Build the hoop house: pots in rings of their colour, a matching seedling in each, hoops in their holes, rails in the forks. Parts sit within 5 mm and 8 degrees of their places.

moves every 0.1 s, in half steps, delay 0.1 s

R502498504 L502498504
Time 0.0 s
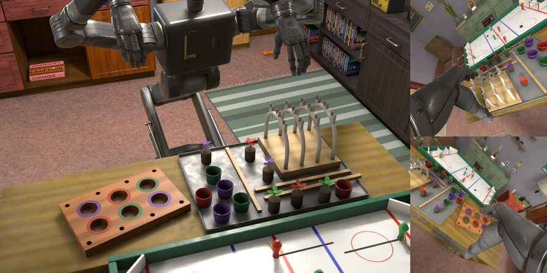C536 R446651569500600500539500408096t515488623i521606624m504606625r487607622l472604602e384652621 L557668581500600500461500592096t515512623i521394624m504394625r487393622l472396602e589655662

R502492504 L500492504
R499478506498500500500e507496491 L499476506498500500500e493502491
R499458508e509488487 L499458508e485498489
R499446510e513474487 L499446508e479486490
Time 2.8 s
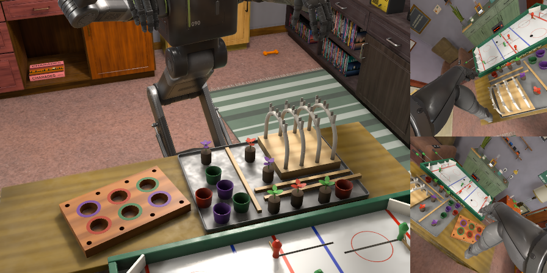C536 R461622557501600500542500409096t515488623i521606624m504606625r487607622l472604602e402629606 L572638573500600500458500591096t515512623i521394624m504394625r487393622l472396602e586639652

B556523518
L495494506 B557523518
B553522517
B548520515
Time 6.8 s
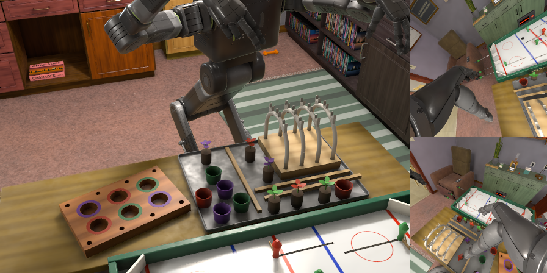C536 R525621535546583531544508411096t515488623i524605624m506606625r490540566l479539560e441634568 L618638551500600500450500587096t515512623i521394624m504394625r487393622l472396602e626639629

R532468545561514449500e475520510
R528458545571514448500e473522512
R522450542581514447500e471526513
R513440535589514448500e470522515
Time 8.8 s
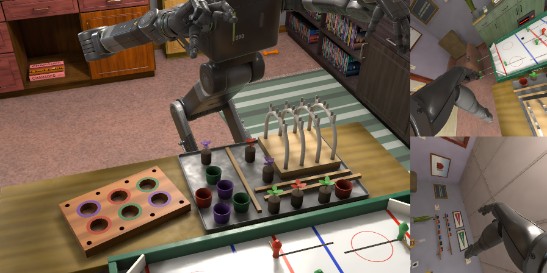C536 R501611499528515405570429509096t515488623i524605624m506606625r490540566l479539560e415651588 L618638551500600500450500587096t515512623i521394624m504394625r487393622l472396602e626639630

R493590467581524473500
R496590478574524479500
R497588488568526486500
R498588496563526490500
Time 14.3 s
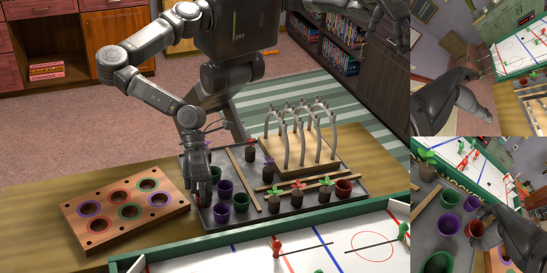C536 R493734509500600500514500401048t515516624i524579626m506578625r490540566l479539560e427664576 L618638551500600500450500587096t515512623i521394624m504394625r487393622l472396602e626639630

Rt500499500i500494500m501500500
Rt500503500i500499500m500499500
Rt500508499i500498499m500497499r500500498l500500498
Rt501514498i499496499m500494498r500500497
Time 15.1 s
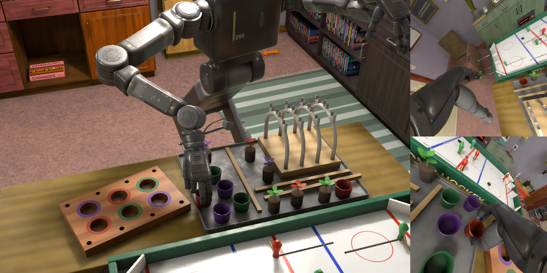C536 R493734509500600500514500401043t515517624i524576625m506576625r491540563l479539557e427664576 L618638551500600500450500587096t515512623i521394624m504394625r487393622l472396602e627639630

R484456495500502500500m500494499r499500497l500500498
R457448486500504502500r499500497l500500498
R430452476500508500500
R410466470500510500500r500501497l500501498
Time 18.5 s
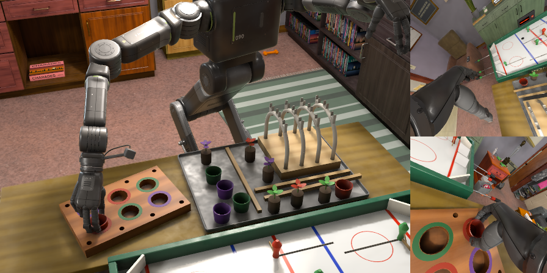C536 R422733482500600500488500401044t515517624i524576625m506576626r490542556l478542551e421661581 L618638551500600500450500587096t515512623i521394624m504394625r487393622l472396602e627639630

Rt500499500i500503500m500503500
R502494504t500498500i500503500m500503500
R502480502
R506464503r500498503l500499501
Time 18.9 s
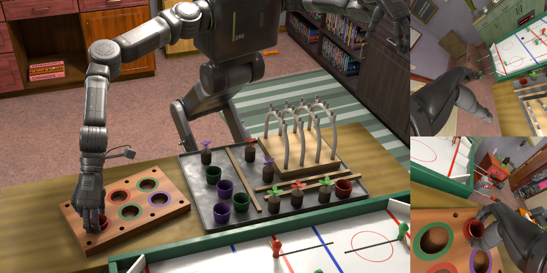C536 R422733482500600500488500401049t515515624i524578625m506579626r490542556l478542551e421661582 L618638551500600501450500587096t515512623i521394624m504394625r487393622l472396602e627639630

R526448506500496500500i500501500r500498506l501498505
R553442511500490500500t500498500i500502500m500502500r500499505l501499504
R581452513500486500500t500496500i500504500m500504500r500500503l501499506
R597468515500484500500r500500502
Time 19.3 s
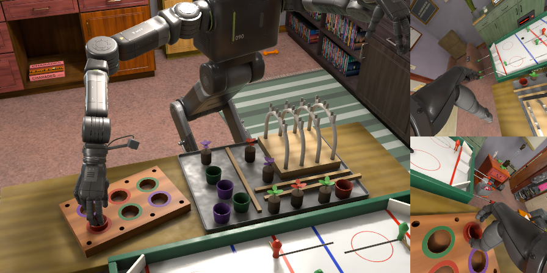C536 R427724483500600500491500400052t515513624i524580625m506580626r490541561l478540554e419658584 L618638551500600501450500587096t515512623i521394624m504394625r487393622l472396602e627639630

R605482516500482500500r500500502l500499504
R609488516500480500500r500500502l500500502
R609492516500480500500r500500502
R609490516500480500500r500500502
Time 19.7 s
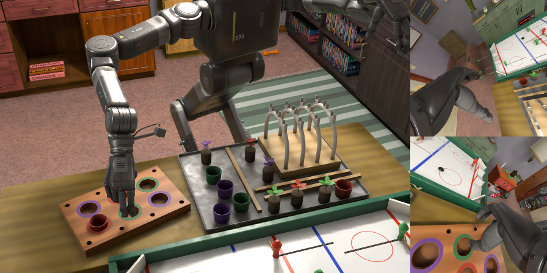C536 R448720485499600500503500400058t515510624i524583625m506584626r490541563l478539559e419658583 L618638551500600501450500587096t515512623i521394624m504394625r487393622l472396602e627639630

R609490518500480500500r500500502
R607490518500480498500
R607492518500482498500e531500471
R605492516500482500500l500500501
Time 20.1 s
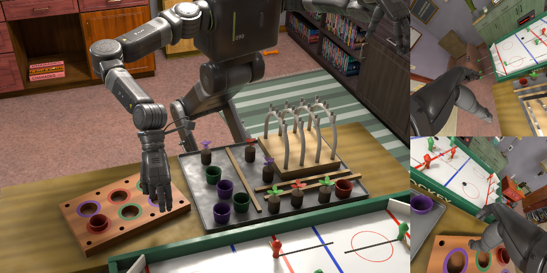C536 R470718488500600500518500402059t515510624i524583625m506584626r490541565l478539559e424660578 L618638551500600501450500587096t515512623i521394624m504394625r487393622l472396602e627639630

R609490516500480500500
R607494518500480500500
R601502515500482500500
R591512514500484500500
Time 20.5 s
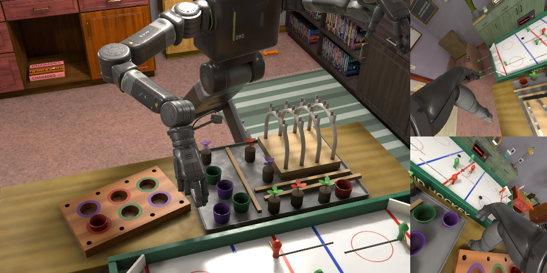C536 R492717491500600500531500405059t515510624i524583625m506584626r490541566l478539560e431660572 L618638551500600500450500587096t515512623i521394624m504394625r487393622l472396602e627639630

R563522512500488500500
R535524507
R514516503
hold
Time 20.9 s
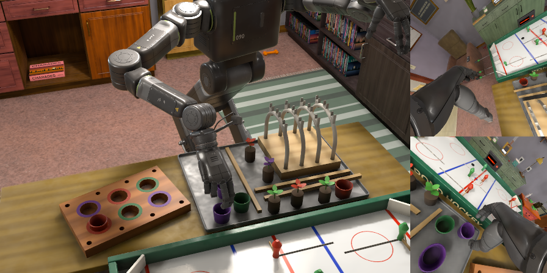C536 R506722493499600500539500408059t515510624i524583625m506584626r490541566l478539560e438663568 L618638551500600501450500587096t515512623i521394624m504394625r487393622l472396602e627639630

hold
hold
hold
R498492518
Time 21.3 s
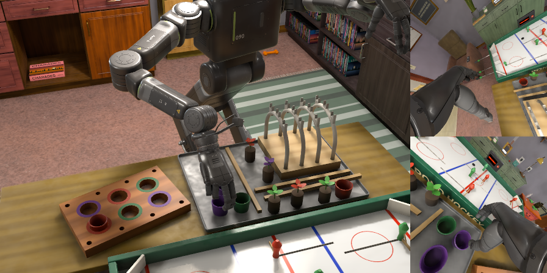C536 R506723493500600500539500408059t515510624i524583625m506584626r490541566l478539560e439664568 L618638551500600500450500587096t515512623i521394624m504394625r487393622l472396602e626639630

R495488532
R494494542
R496502540
R498504526
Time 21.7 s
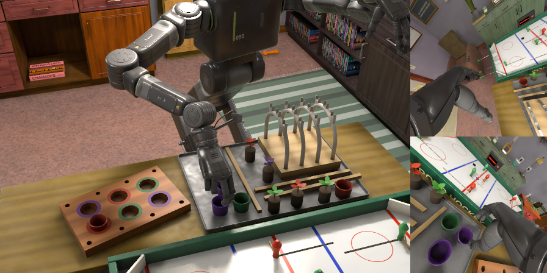C536 R506722498500600500538500408059t515510624i524583625m506584626r490541566l478539560e435663570 L618638551500600501450500587096t515512623i521394624m504394625r487393622l472396602e627639630

hold
R502498502
hold
hold
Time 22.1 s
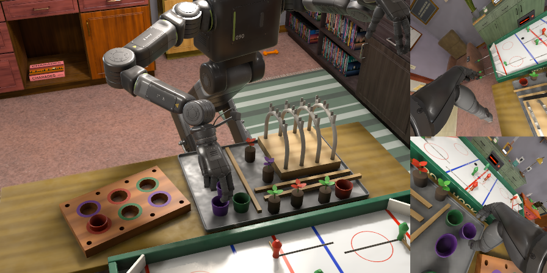C536 R505723501500600500538500408059t515510624i524583625m506584626r490541566l478539560e434663571 L618638551500600500450500587096t515512623i521394624m504394625r487393622l472396602e626639630

R500508502
R500522502t500501500m500499500
R502538502i500499500
R502542502t500503500i500497500m500497500
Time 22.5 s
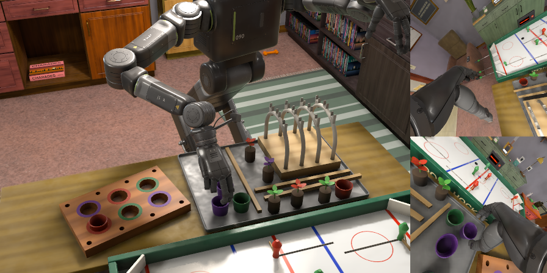C536 R505724501500600500538500408059t515510624i524583625m506584626r490541566l478539560e434664571 L618638551500600500450500587096t515512623i521394624m504394625r487393622l472396602e626639630

R502540504t500505500i500495500m500495500
R500528504t500505500i500495500m500495500e504504498
R500514504t500505500i500495500m500495500
Rt500504500i500495500m500494500
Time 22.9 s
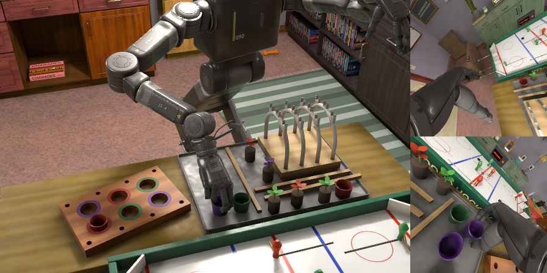C536 R505733501499600500539500408050t515514624i524579625m506579626r490541566l478539560e435666570 L618638551500600501450500587096t515512623i521394624m504394625r487393622l472396602e626639630

R502498502t500504500i500495500m500494500
Rt500499500i500499500m500499500
Rt500505500i500499500m500499499l501500499
Rt501510499i499497500m500497499r500500497l501500497
Rt501513498i499496499m500495498
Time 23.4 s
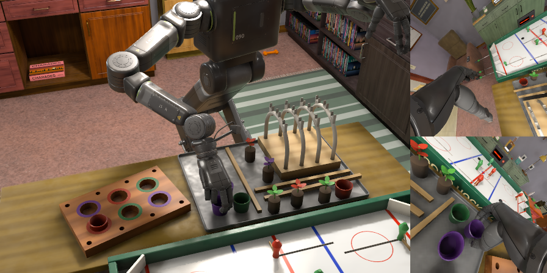C536 R505734501500600500538500408046t515515625i524575626m506576626r490541566l478539560e435666570 L618638551500600500450500587096t515512623i521394624m504394625r487393622l472396602e627639630

Ri499495499
Rt501512498i500493499m500492498r500500497l500500498
R500488502l501500498
R498470502r500500497l501500498
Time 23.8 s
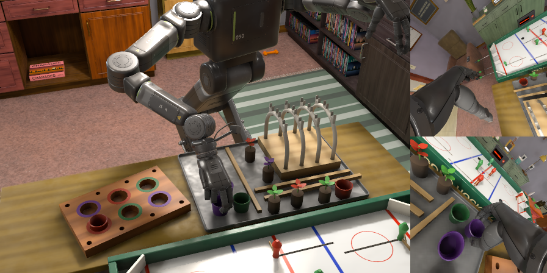C536 R505734501500600500538500408043t515517624i524575625m506576625r490541562l479540557e435666570 L618638551500600501450500587096t515512623i521394624m504394625r487393622l472396602e627639630

R478454502500502498500r500500497l500501498
R448448501500508500500
R416454500500514500500i499494499r499501497l500500498
R398468501500516500500l500501498
